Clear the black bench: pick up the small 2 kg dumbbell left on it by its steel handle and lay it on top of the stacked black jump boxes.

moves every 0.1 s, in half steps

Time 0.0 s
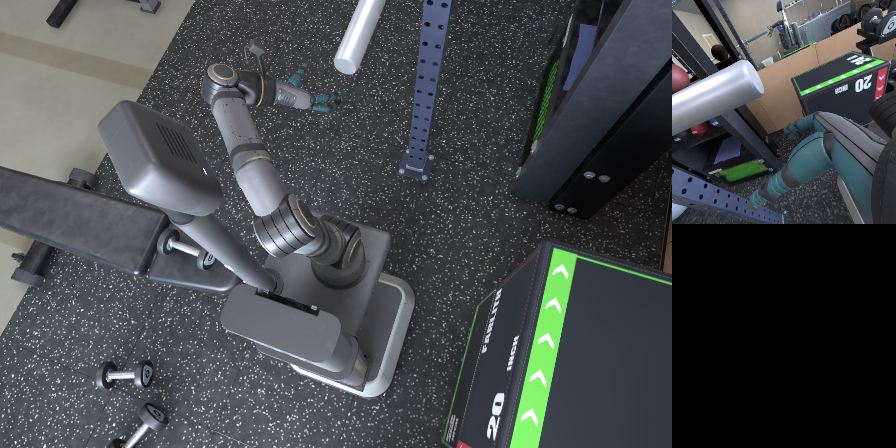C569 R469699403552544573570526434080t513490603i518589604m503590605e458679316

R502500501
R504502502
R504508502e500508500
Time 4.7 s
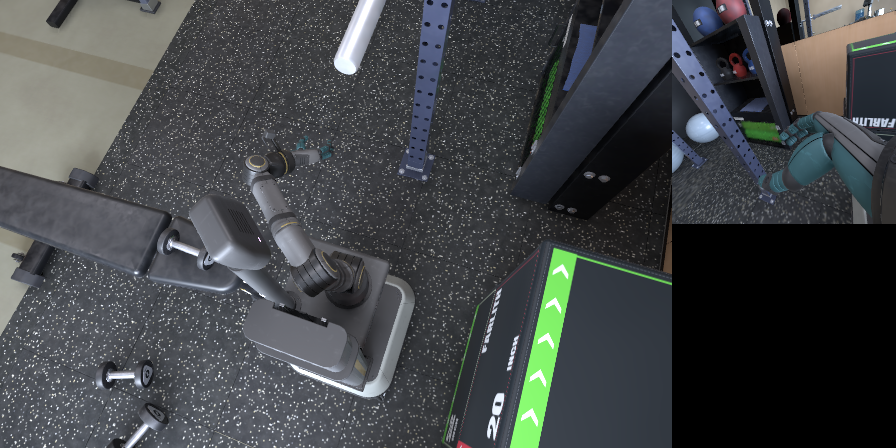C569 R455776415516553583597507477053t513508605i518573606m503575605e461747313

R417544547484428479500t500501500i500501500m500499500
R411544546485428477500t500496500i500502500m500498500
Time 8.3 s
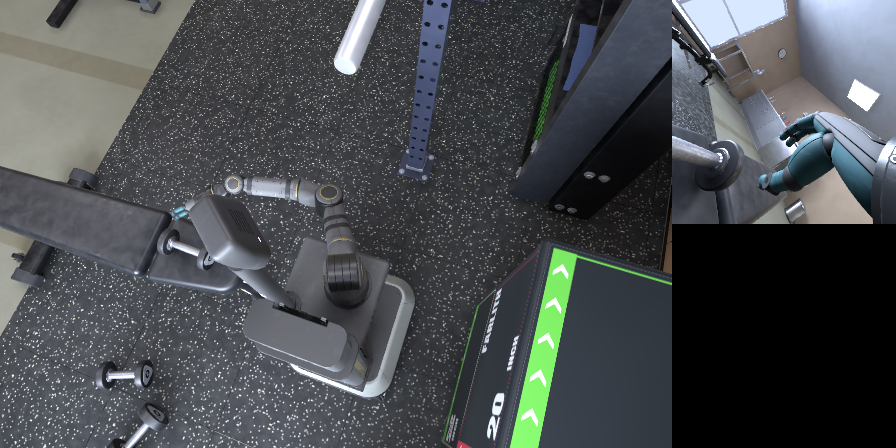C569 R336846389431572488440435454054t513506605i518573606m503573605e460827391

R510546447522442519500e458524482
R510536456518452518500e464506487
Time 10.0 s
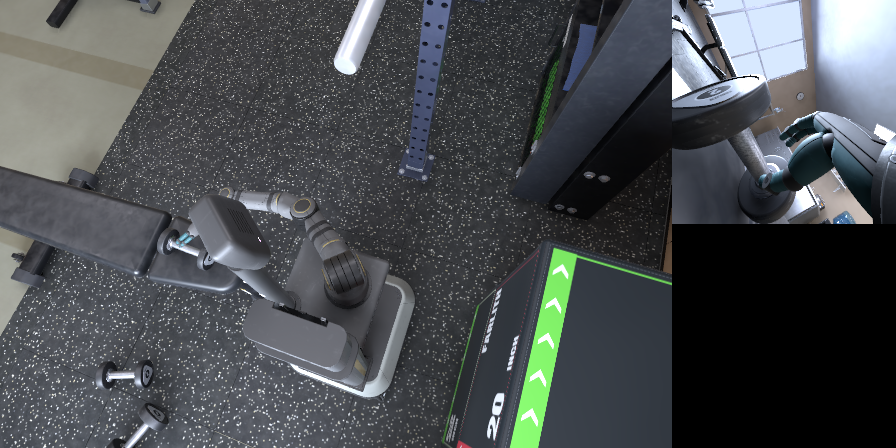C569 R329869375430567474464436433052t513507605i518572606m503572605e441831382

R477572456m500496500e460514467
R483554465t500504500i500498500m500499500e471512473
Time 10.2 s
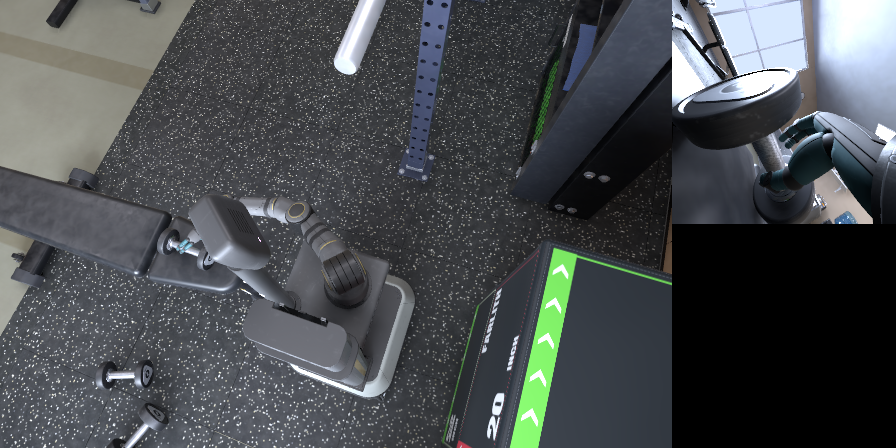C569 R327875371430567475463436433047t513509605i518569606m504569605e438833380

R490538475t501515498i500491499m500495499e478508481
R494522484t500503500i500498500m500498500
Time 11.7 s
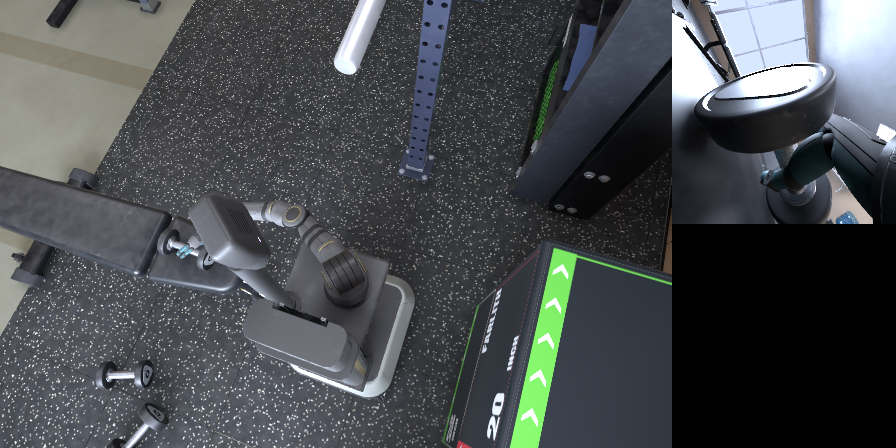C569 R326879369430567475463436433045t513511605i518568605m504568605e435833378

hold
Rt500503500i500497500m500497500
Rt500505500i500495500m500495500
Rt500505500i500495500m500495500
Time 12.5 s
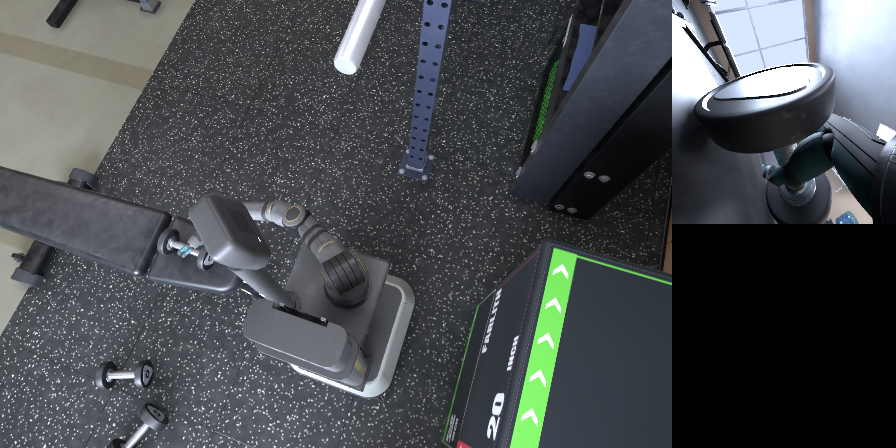C569 R326879369430567475463436433029t513518605i518560605m504560605e435833378

Rt500504500i500495500m500495500
Rt500504500i500495500m500495500
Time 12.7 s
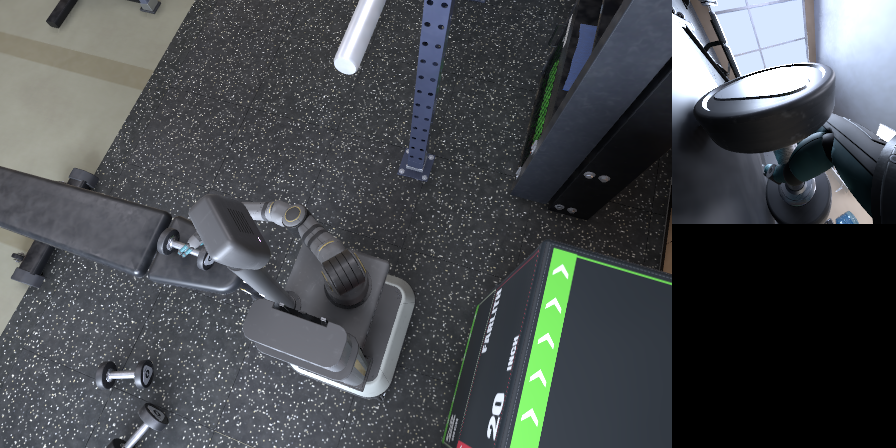C569 R326879369430567475463436433024t513520605i518557605m504557605e435833378

Rt500505500i500495500m500495500
Rt499505500i500495500m500495500
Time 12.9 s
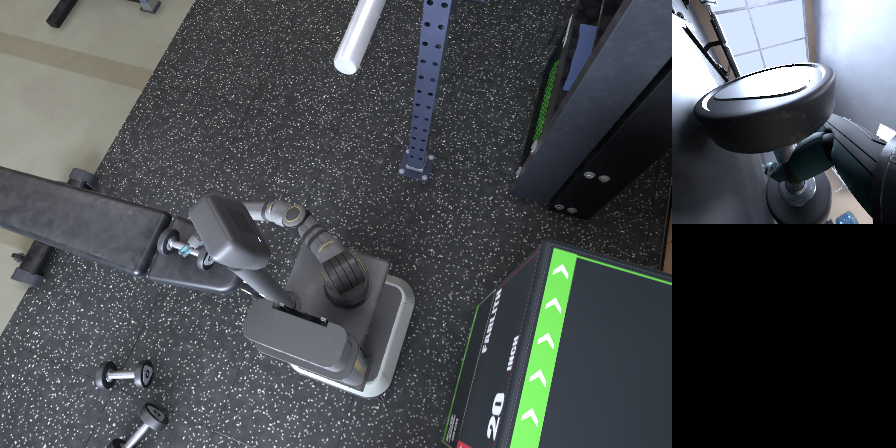C569 R326879369430567475463436433020t513522605i518554605m504555605e435833378

Rt499505500i500495500m500500499
Rt500505500i500495500m500501500
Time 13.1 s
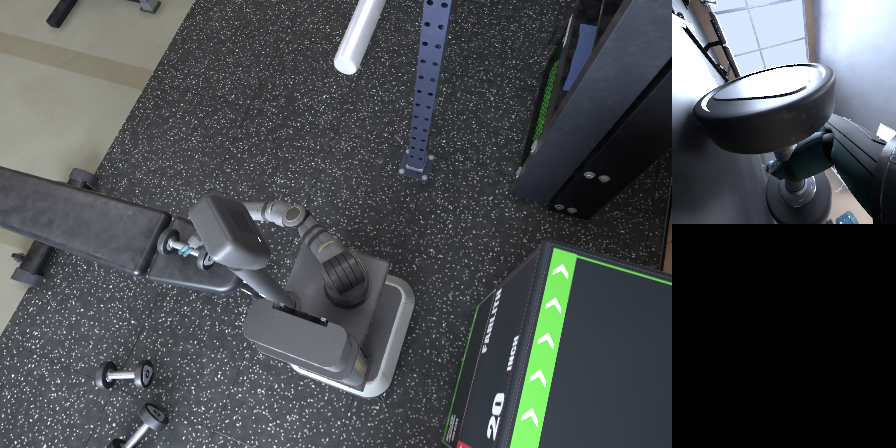C569 R326879369430567475463436432015t513524605i518551605m504554606e435833378

Rt500500499i500495500
Rt500499500i500495500
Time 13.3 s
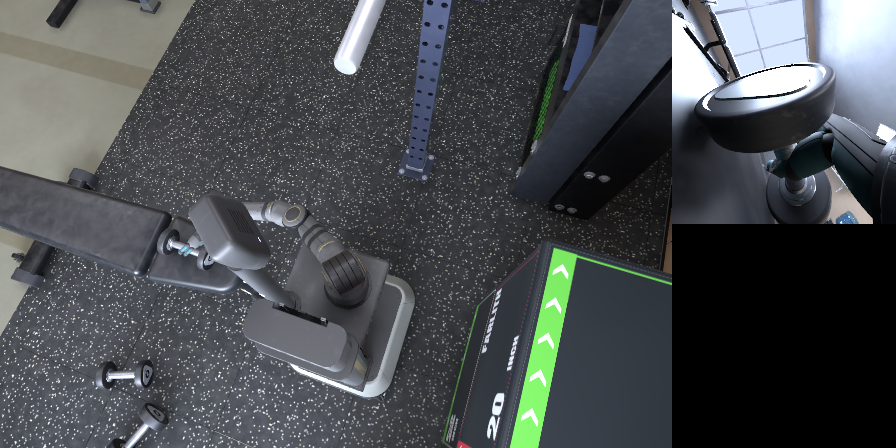C569 R326879369430567475463436432014t513525605i518549605m504555606e435833378

Ri500495500
Rt501508499i500496499m500497499
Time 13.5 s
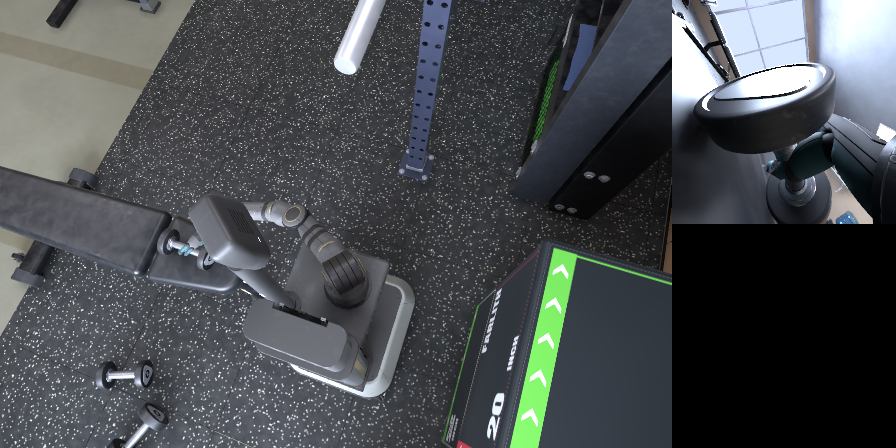C569 R326879369430567475463436433015t513524605i518547606m504555606e435833378

Rt502518495i499491496m500494498
Rt503526489i499485492m500492496
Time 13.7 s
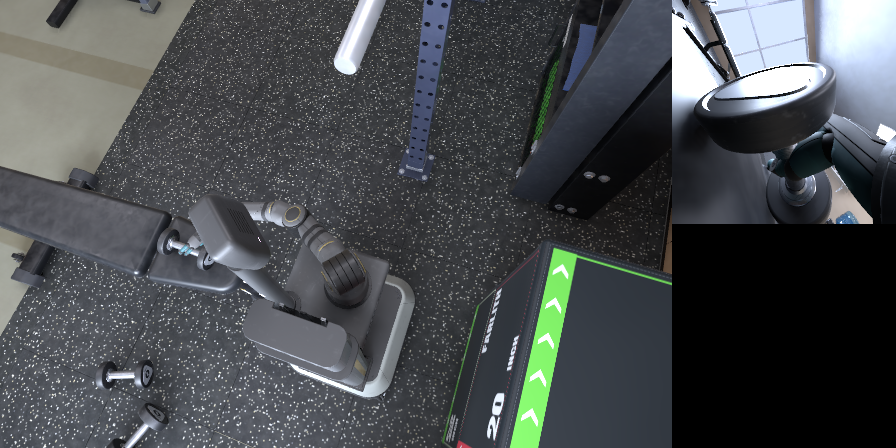C569 R326879369430567475463436432009t513528604i518546605m504554605e435833378

Rt503525489i499485492m500491496
Rt502524490i498486493m500491496
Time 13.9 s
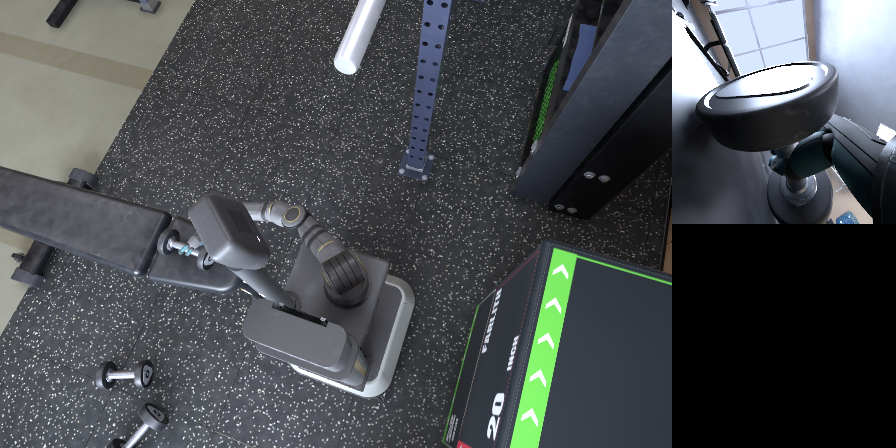C569 R325879369430567475463436433004t514530603i521542603m503553605e435834377

R504486500t502525489i496488494m500490496
R507476499t503528486i495488494m501488495
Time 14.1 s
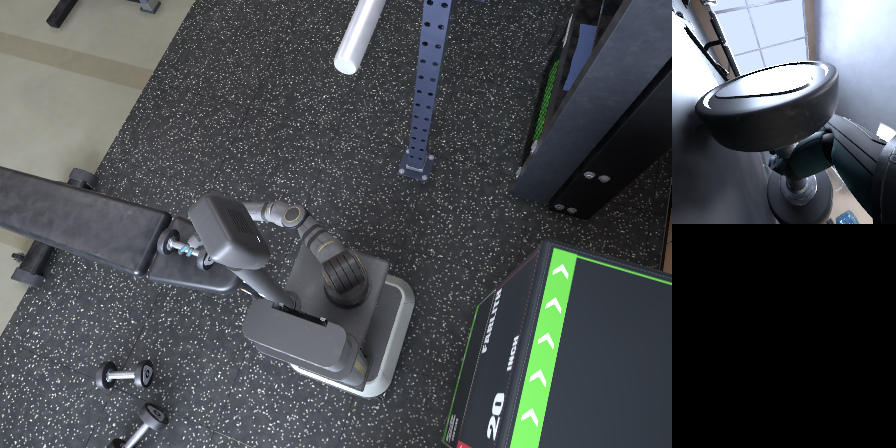C569 R325879369430567475463436433004t514530603i522541603m503553605e435834377

R509462500t503530485i494488494
R509446500
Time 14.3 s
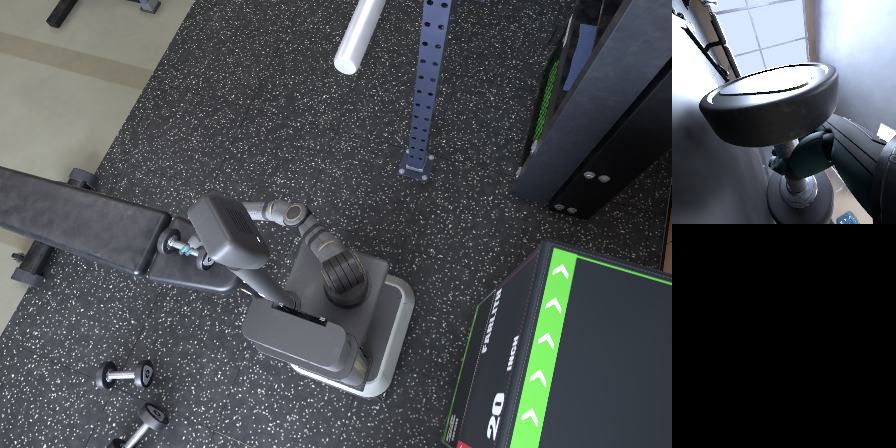C569 R326878369430567475463436433004t514530603i518542603m504550604e436833378

R509436500i498484492m500491496
R510442498
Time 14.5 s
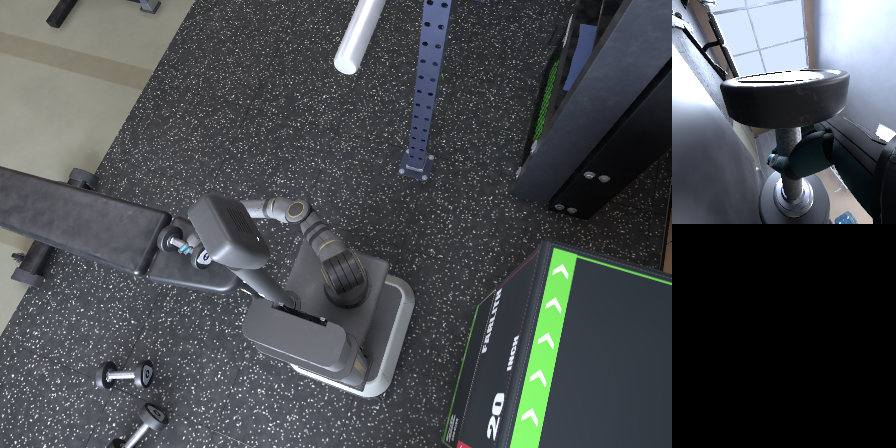C569 R326874369430567475463436433002t517530603i518541603m504548604e438831381

R513446502
R511460501
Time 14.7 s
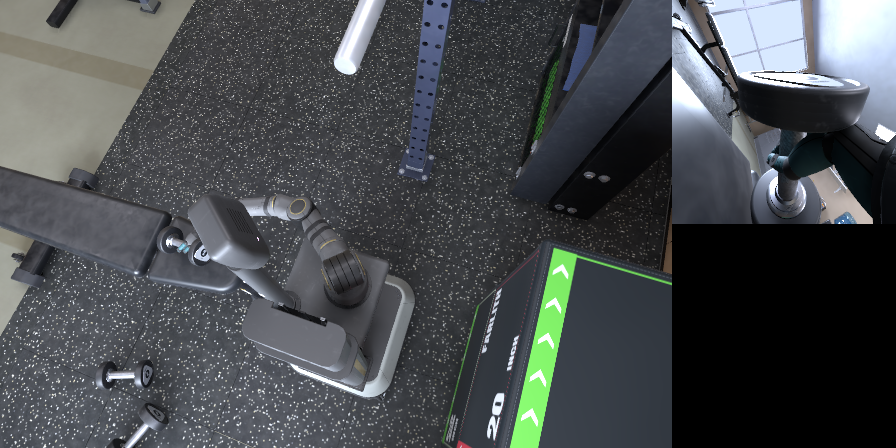C569 R327871368430567475463436433000t518531603i518540602m504548603e440830382

hold
hold
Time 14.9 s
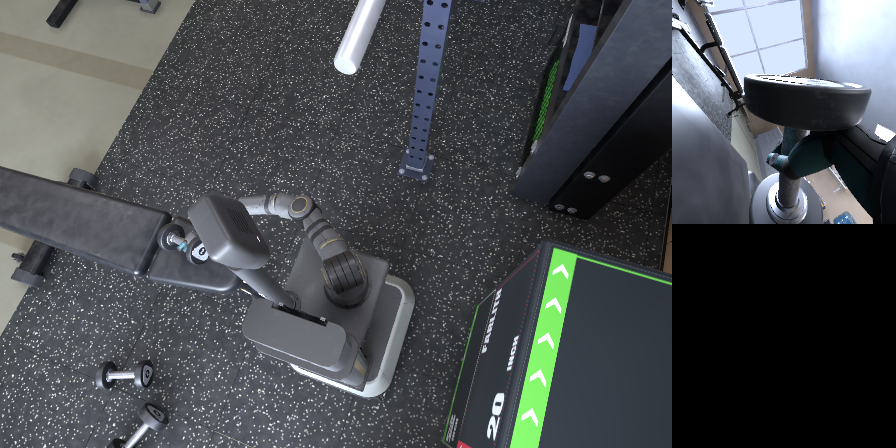C569 R327869369430566475463435433000t518531603i518539602m504545602e441829383

Rt500528485m500498499
hold
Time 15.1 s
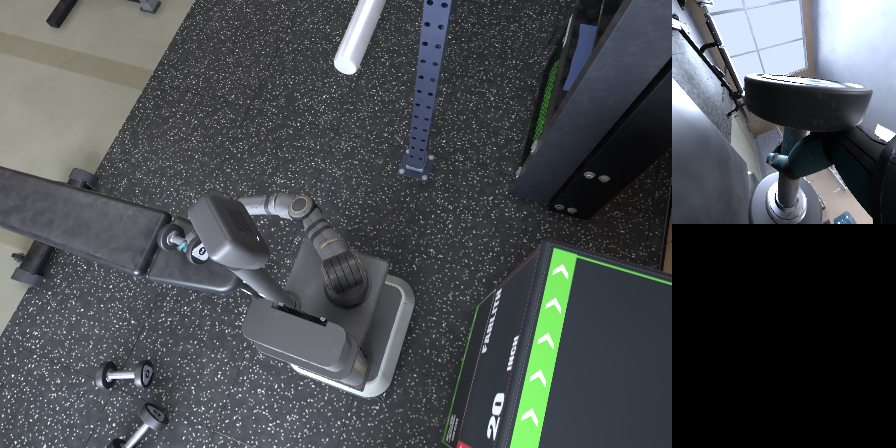C569 R327869369430566474463435433000t519531603i518539602m504545602e441829383

R505482504
R514454522503504499500
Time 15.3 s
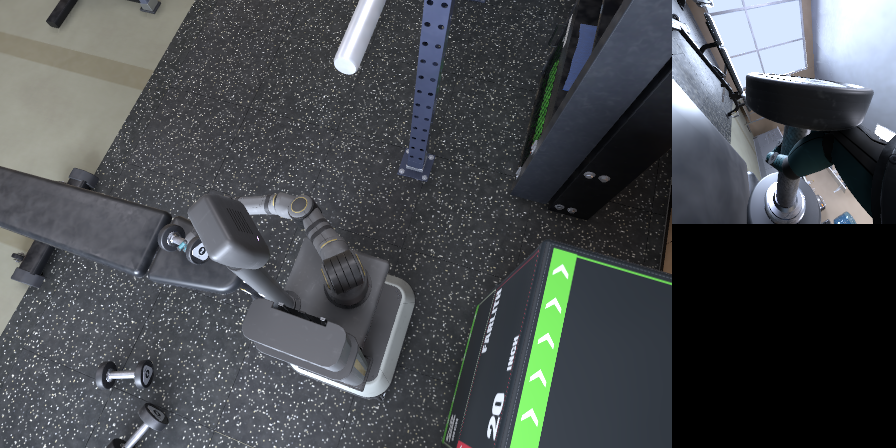C569 R327869369430566474463435433000t519531603i518539602m504545602e441829383

R528418547503510499500
R555382589504522500500
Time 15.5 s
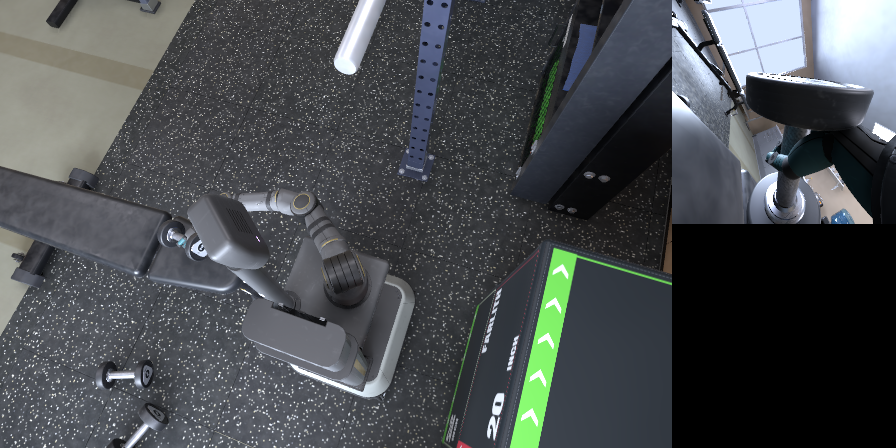C569 R329863372429566476461435434000t520531603i518539602m504545602e443826385

R581362626507532499500
R611350656512540499500
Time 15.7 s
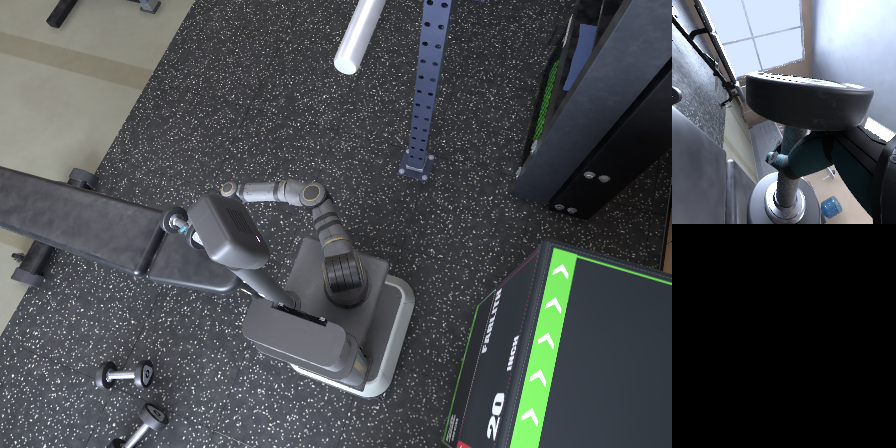C569 R335853382427567484456436437000t520531603i518539602m504545602e451821390

R635346672516546499500
R655348675520550496500
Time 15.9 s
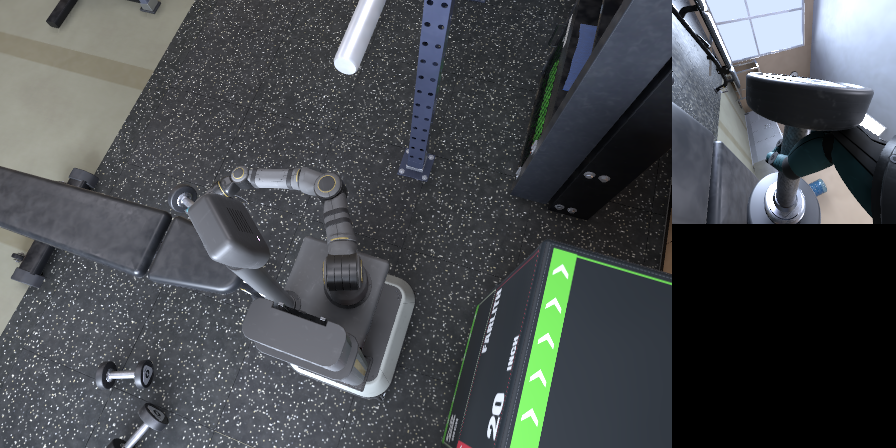C569 R345842396426567495448439440000t520531603i518539602m504545602e463813394

R671352674522552495500
R686358666526554493500
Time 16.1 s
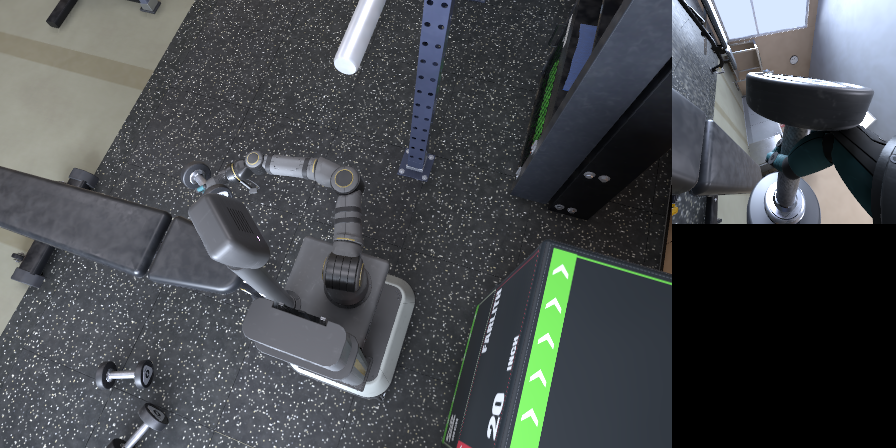C569 R358831410427568509439442445000t520531603i518539602m504545602e476804395

R698364656529554490500
R709368641532556484500
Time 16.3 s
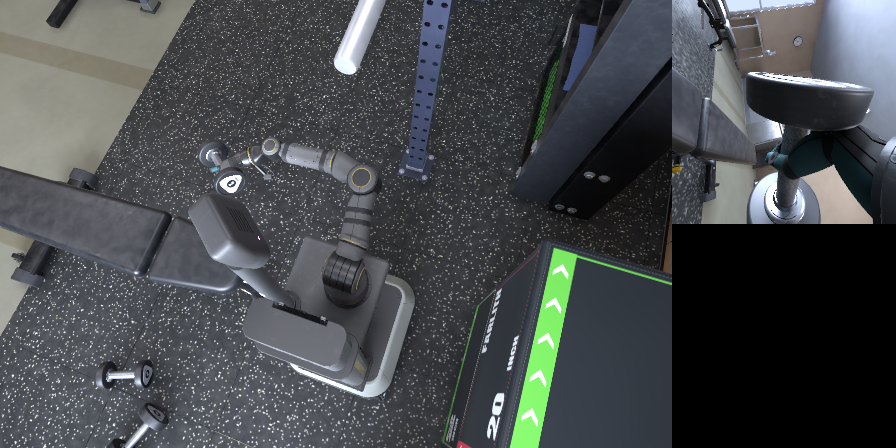C569 R373821423431568525431448450000t520531603i518539602m504545602e489796391

R717372630533556483500
R729376615531558477500
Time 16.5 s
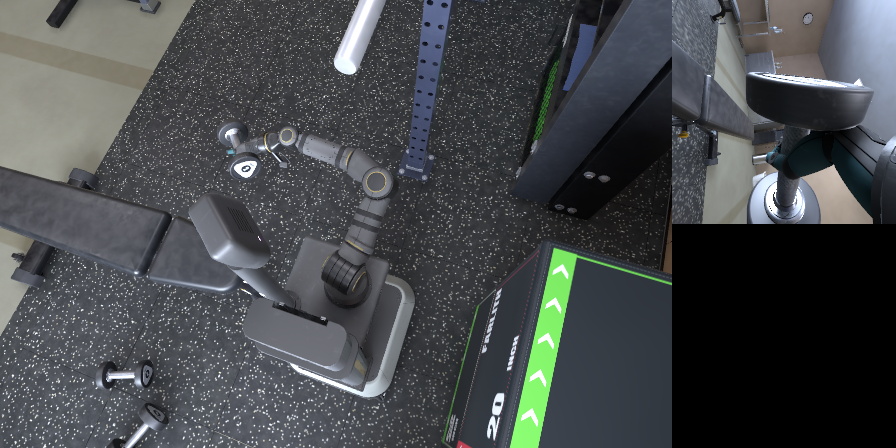C569 R390812433439568540422455457000t520531603i518539602m504545602e500787384

R735380603529558476500
R744382587528560474500
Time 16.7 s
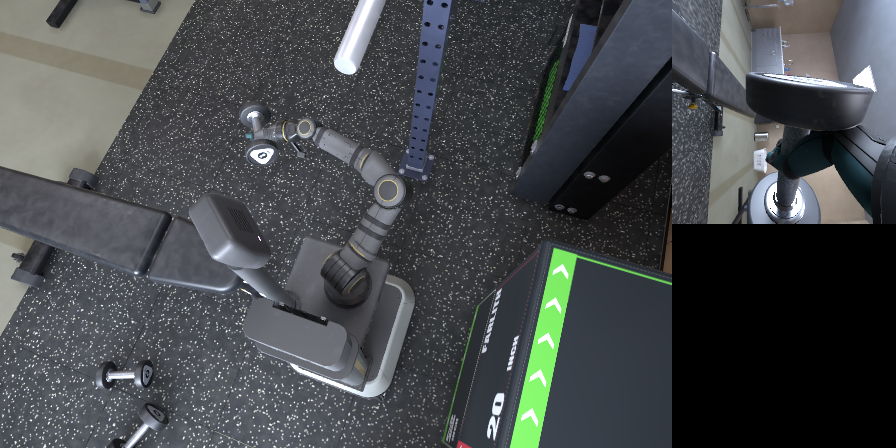C569 R408804442450568553414462467000t520531603i518539602m504545602e508779375

R750384572524562474500
R756386553519564474500
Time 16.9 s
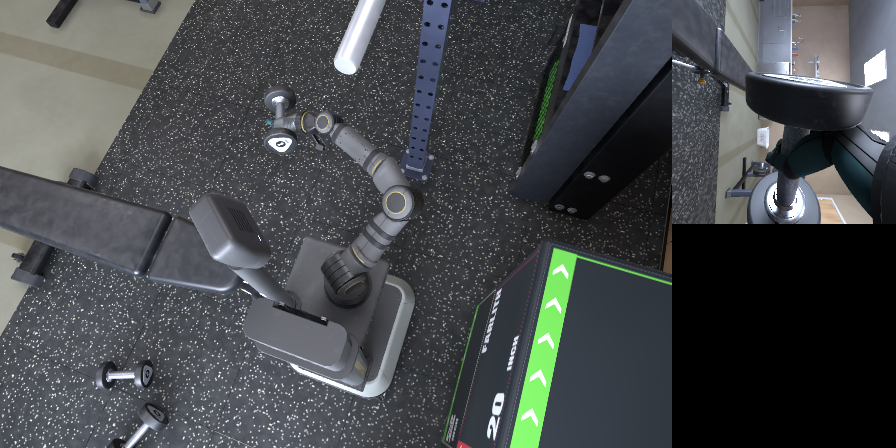C569 R427796448464567565407470479000t520532603i518539602m504545602e514772364

R760390537517566475500e515426354
R764392519510568478500e500436358
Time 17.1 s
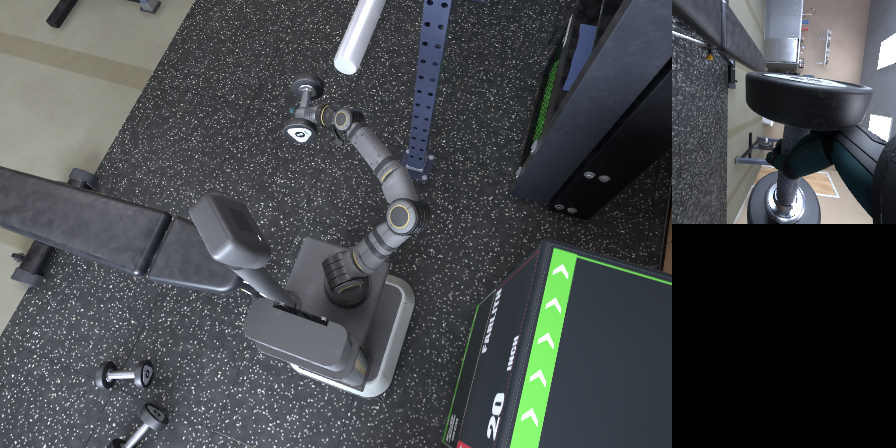C569 R448788451479566572403476494000t520532603i518539602m504546602e516766353

R767394505508570484500e489446368
R767396485503572488500e480456377
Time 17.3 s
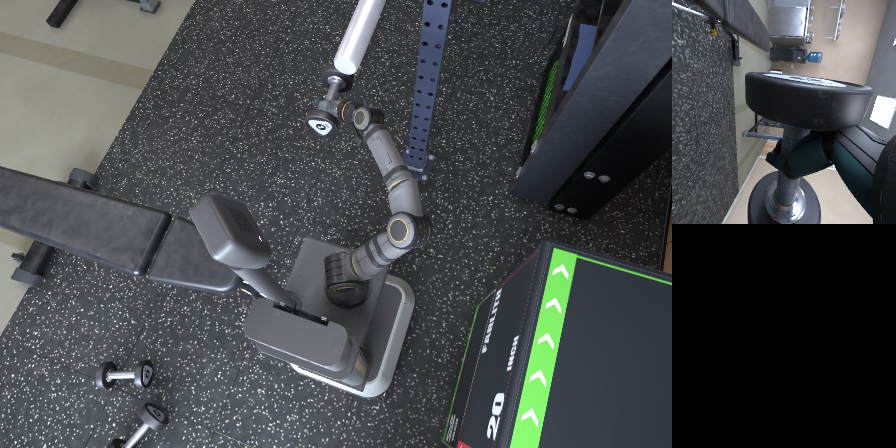C569 R468781452495566575403480511000t520532603i518539602m504546602e516762342

R769400468501574494500e472462389
R768404447502576496500e466468397
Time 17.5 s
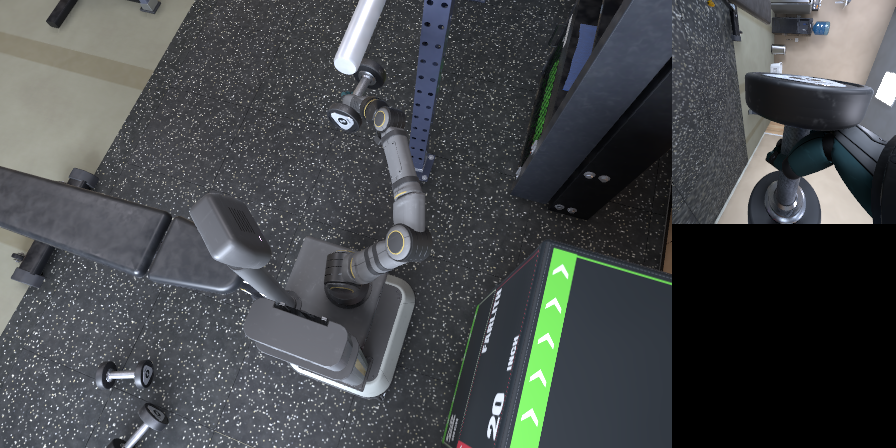C569 R489775449510566575406481529000t520532602i518539602m504546602e515759333

R767408430501578498500e460472409
R762412409501578498500e457476419
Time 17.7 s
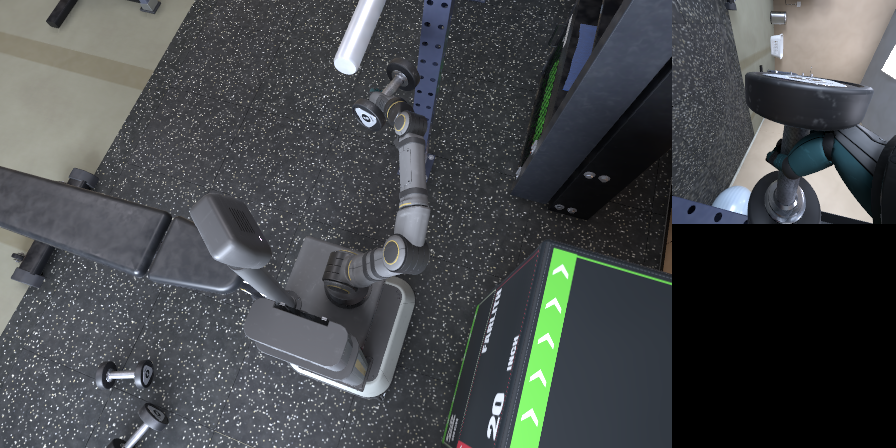C569 R510769444525566571414482547000t520532602i518539602m504546602e513757325

R756416393501578498500e455480432
R750420374501578498500e455482441
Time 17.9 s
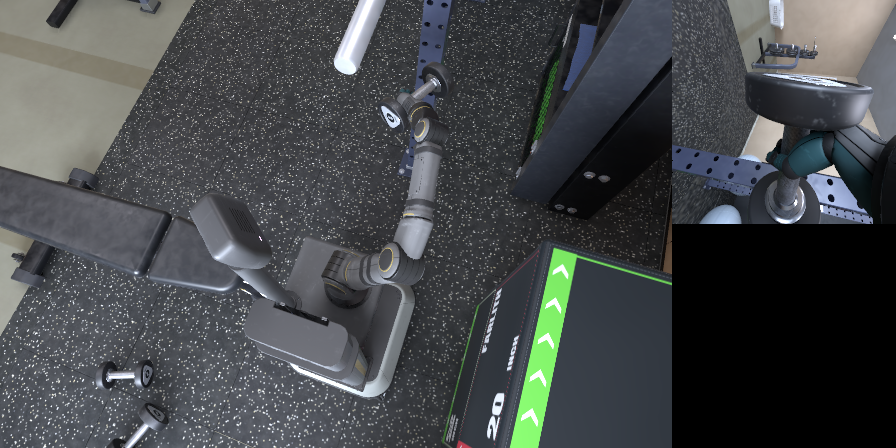C569 R529764436539566565425482563000t520532602i518539602m504546602e510756319

R742426359503578499500e456484452
R733430340503580499500e460486458
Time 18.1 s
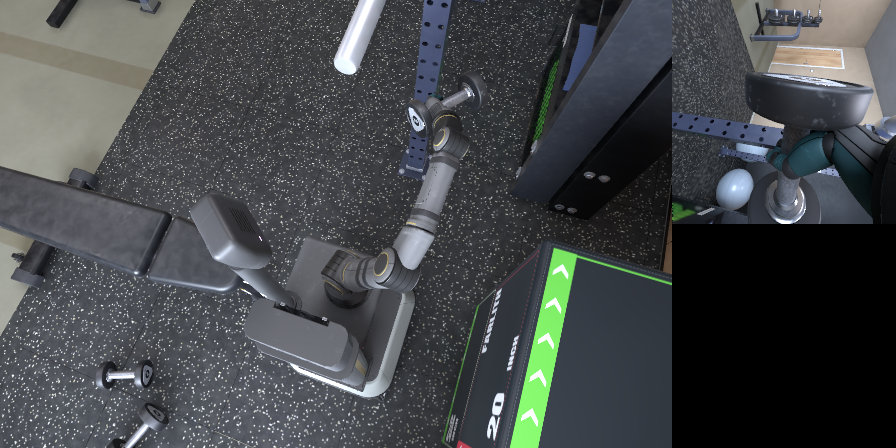C569 R548760425550566556439481577000t520532602i518539602m504546602e507755315

R721436323503578499500e463488466
R709440308503578499500e467490471
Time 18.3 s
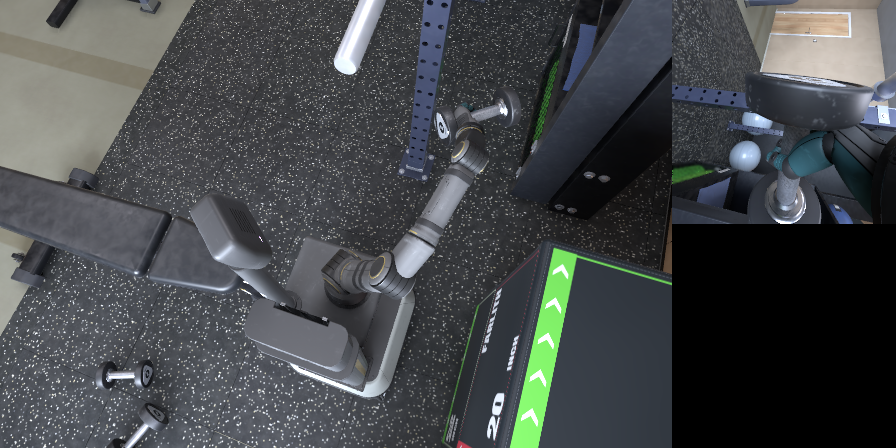C569 R565756412560566545455481587000t520532602i518539602m504546602e504754312

R696446293501576498500e473492478
R679452278501576498500e477496478
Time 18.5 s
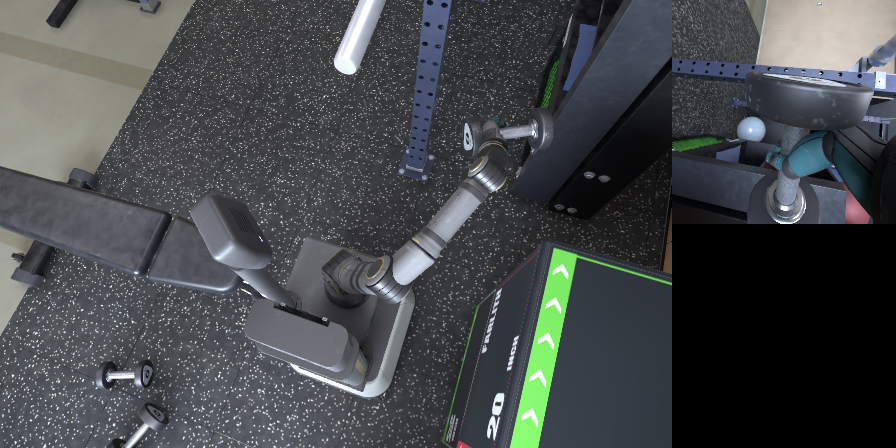C569 R580753396568566533473480594000t520532602i518539602m504546602e502754310

R665458264501576498500e483500481
R646464253501574498500e488502479
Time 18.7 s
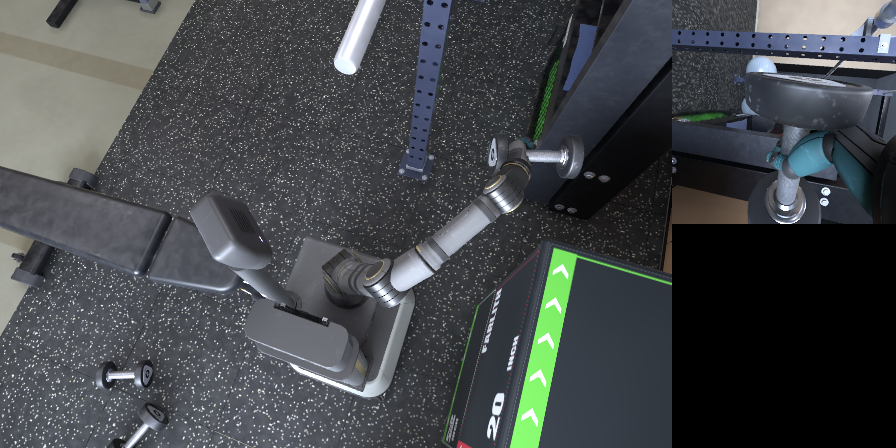C569 R593751378573566520492480598000t520532602i518539602m504546602e501754308

R629468243501574498500e493506479
R609472235502572496500e493508477
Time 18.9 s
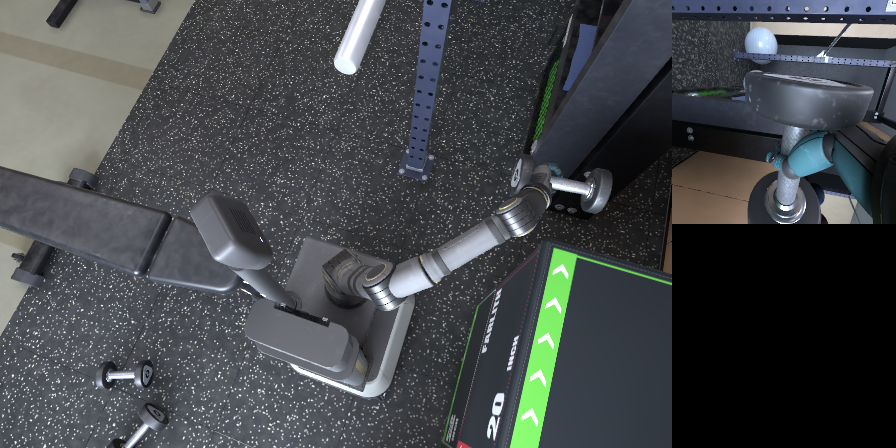C569 R603750359575566506510480597000t520532602i518539602m504546602e501754306

R590478228502572496500
R566484221502570496500
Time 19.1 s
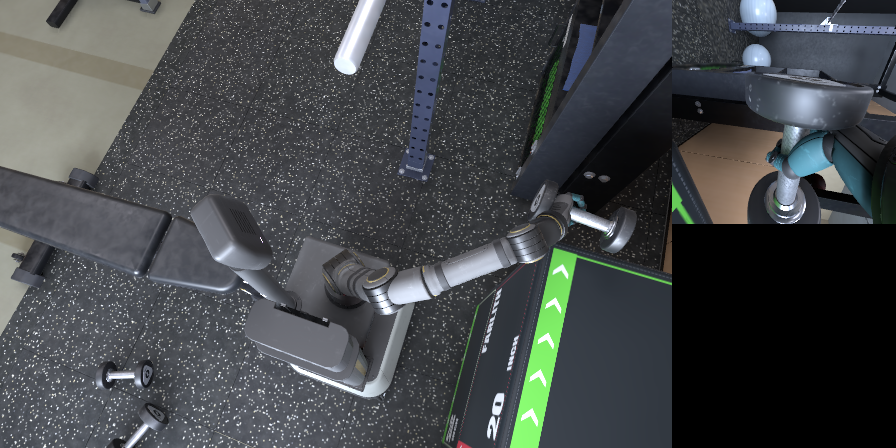C569 R611750338575566493527479594000t520532602i518539602m504546602e500755304

R548490217501570498500
R525496214499568497500
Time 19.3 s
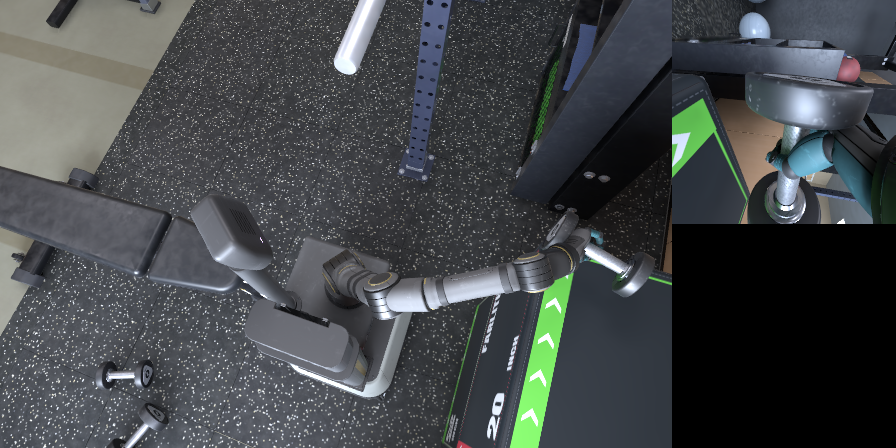C569 R615750316573566481543478588000t520532602i518539602m504546602e500757302

R506502216499566497500
R488510236499562497500
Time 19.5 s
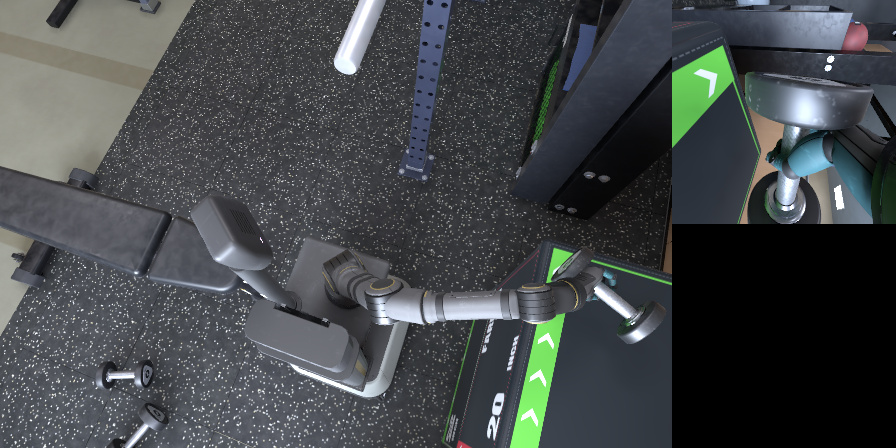C569 R615752294569566469557478579000t520532602i518539602m504546602e500758299

R475514263499556497500
R468522305499546497500
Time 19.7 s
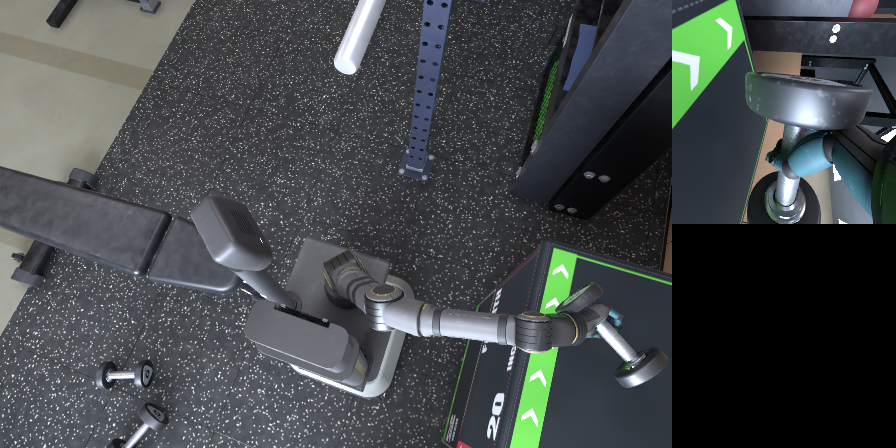C569 R614754276564566460567477570000t520532602i518539602m504546602e500760296

R466524346496536498500
R471528390496526498500
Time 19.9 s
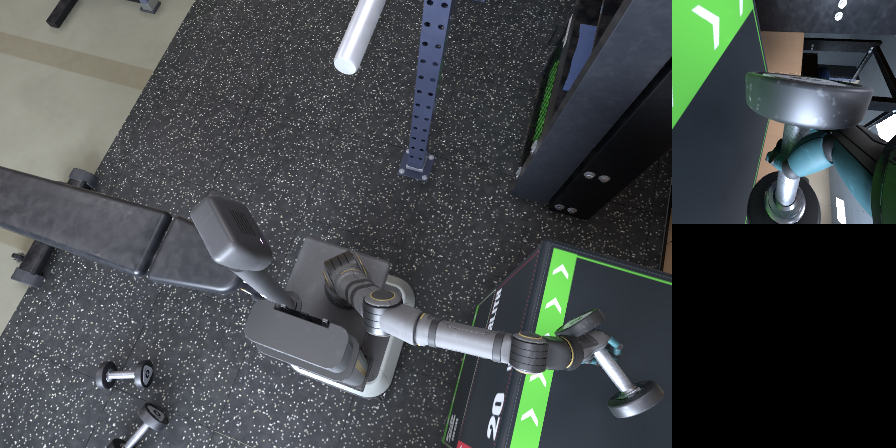C569 R611757263560566454573477564000t520532602i518539602m504546602e498761293

R477526429496518498500
R484514464
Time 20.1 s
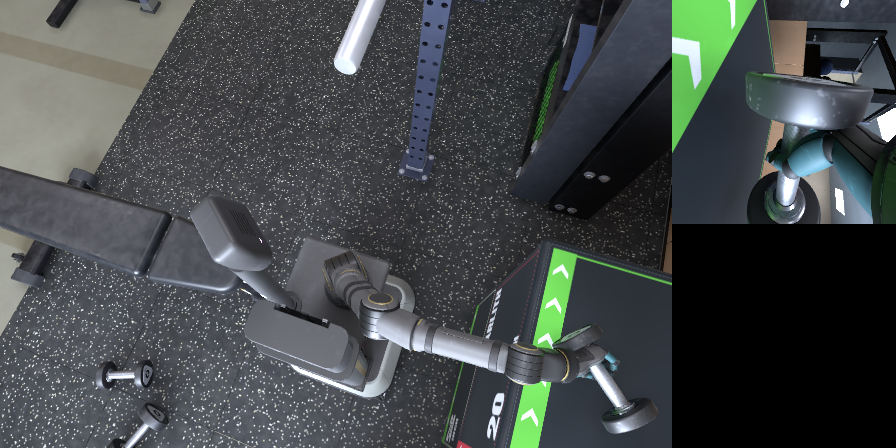C569 R610760258558565452576477561000t520532602i518539602m504546602e496761291

R490502484
hold
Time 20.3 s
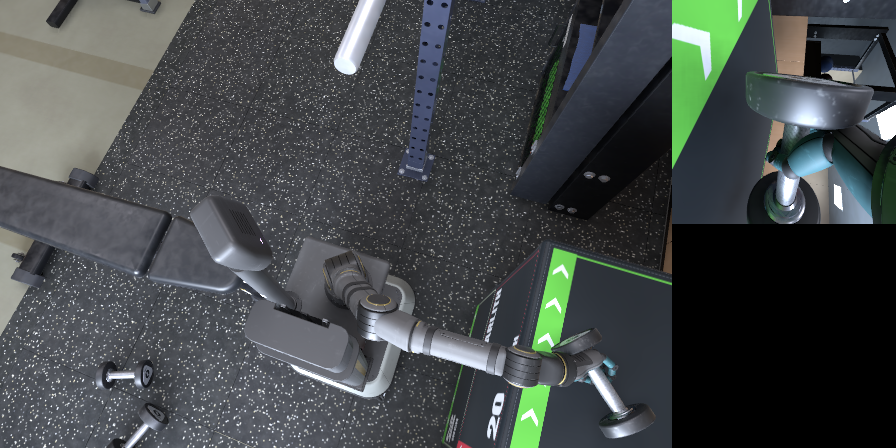C569 R610761256558565450577477560000t520532602i518539602m504546602e495761291

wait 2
R494488504
hold
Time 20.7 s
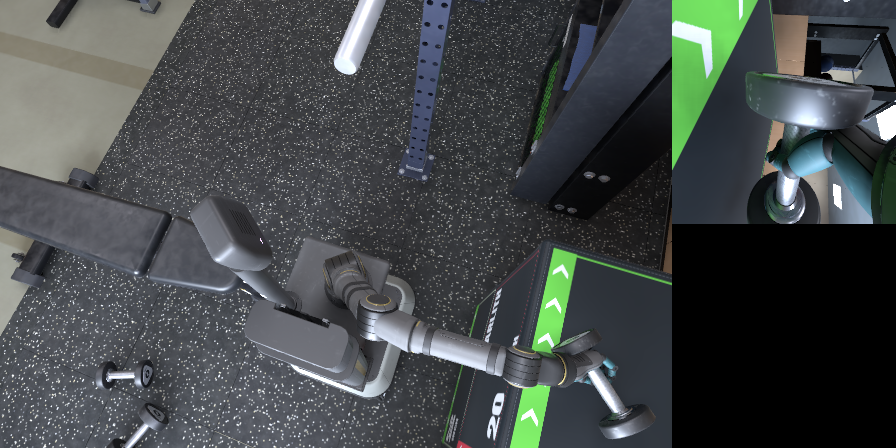C569 R609761256558565450577477560000t520532602i518539602m504546602e495761291

hold
R495490506499500502500e504492511
Re507486521
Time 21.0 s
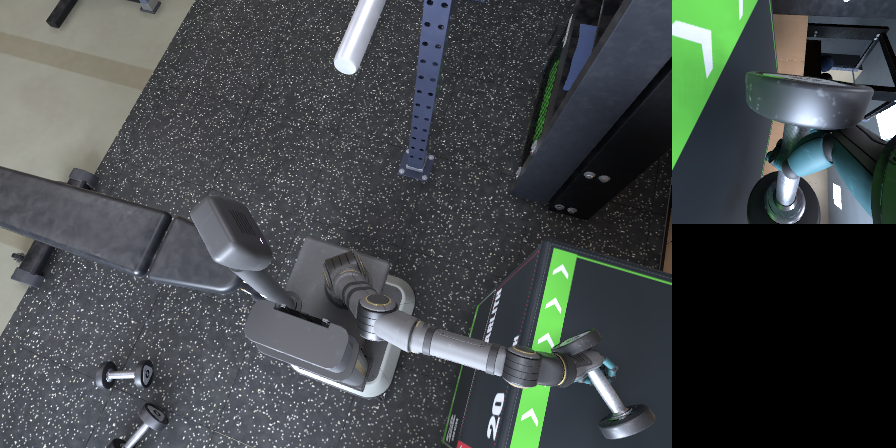C569 R609761256558565450577477560000t520532602i518539602m504546602e495761291

Re509482531
Re509480536
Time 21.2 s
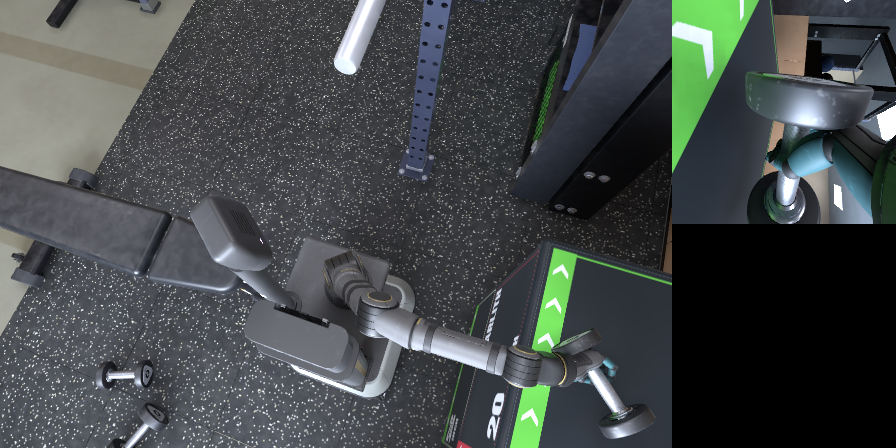C569 R610762256558565450577478560000t520532602i518539602m504546602e495760293

R494486504e511482537
Re512482535
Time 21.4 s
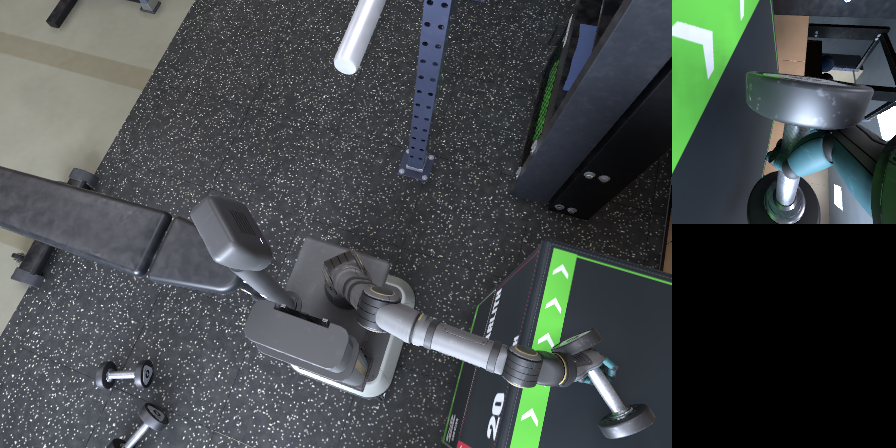C569 R610762256558565450577477560000t520532602i518539602m504546602e496758295

Re514486536
R494488504e514488531
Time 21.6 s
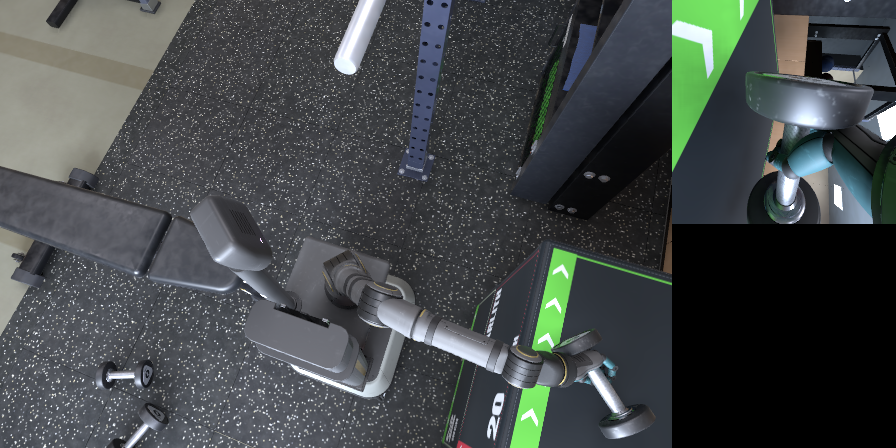C569 R610762256558565450577478560000t520532602i518539602m504546602e497757298

R493494505e507490523
R493498505e502492514
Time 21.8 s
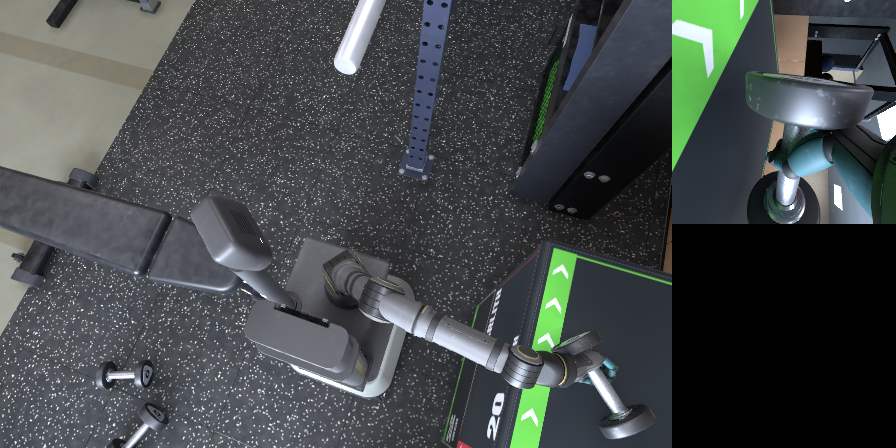C569 R610762256558564450577478560000t520532602i518539602m504546602e498756300

R493502505501502503500
R494504504
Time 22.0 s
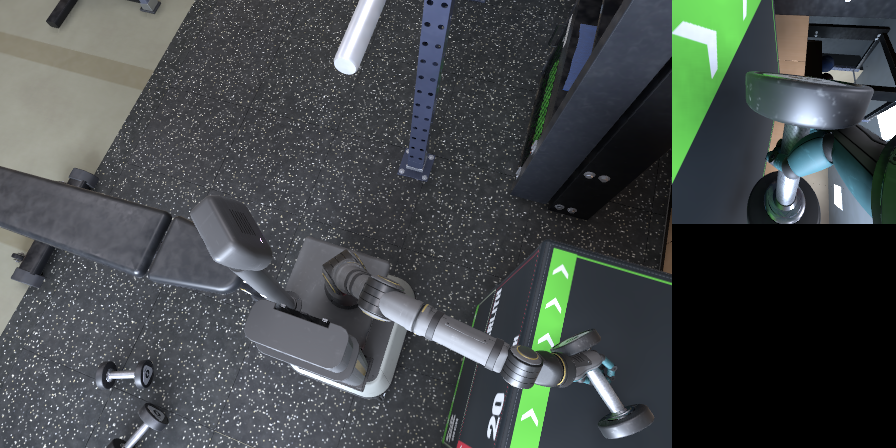C569 R609763256558565450577478560000t520532602i518539602m504546602e497756301

R495504506
R495506506
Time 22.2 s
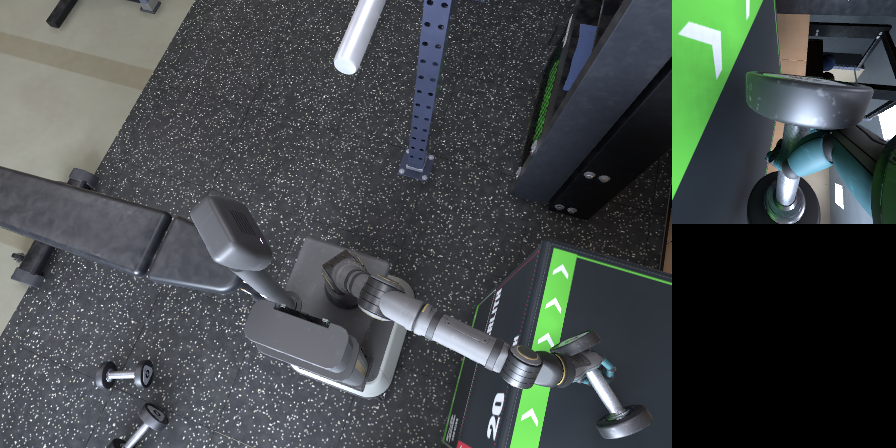C569 R609764256557565450578478559000t520532602i518539602m504546602e497756301

R495504506
R493504505
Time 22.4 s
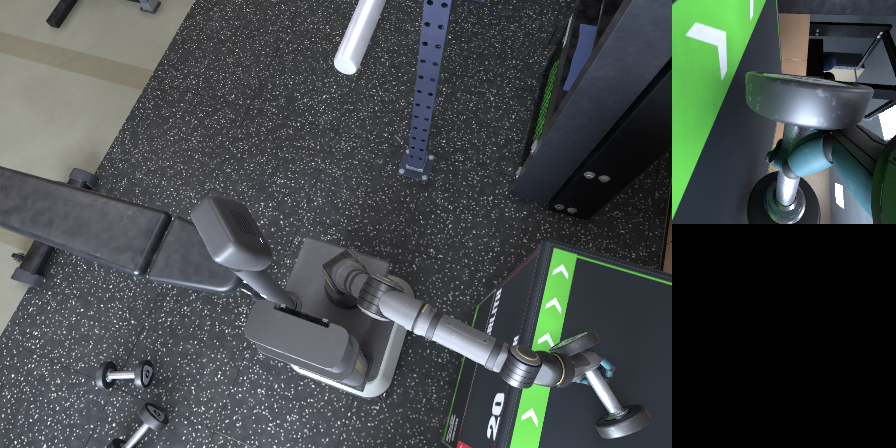C569 R609765256557565450578478559000t520532602i518539602m504546602e497755301

R493504505
R494504504
